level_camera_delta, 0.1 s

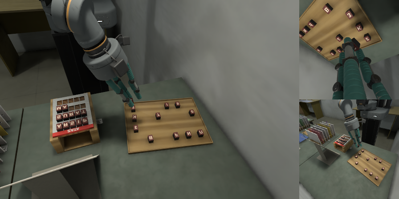R -34 423 422, 39 92 8, -89 40 -22, 26. Camera 562, 4 71 70, 100 -5 0

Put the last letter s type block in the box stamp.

R446498500501497501496
